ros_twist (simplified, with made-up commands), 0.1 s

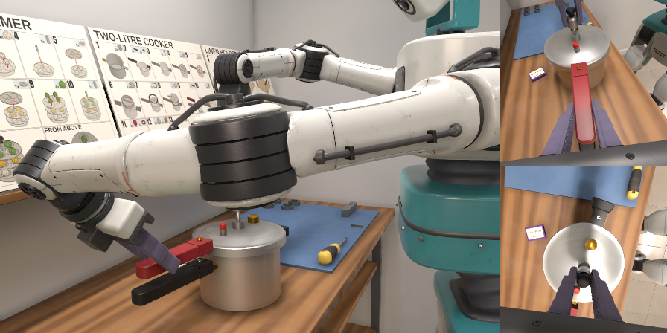R 447 -34 201, 0 0 -100, -98 21 0, 25. L 520 160 141, -25 -66 -71, -93 36 0, 30. Base. Camera 194 789 412, 26 -95 -16, -97 -26 -3

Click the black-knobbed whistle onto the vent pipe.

right_twist: {linear: {x: -0.001, y: 0.010, z: -0.010}, angular: {x: 0.00, y: 0.00, z: 0.00}}
right_gripper: {position: 0.000}
left_twist: {linear: {x: 0.000, y: 0.000, z: 0.000}, angular: {x: 0.00, y: 0.00, z: 0.00}}
left_gripper: {position: 0.000}
cmd_vel: {linear: {x: 0.000, y: 0.000}, angular: {z: 0.00}}
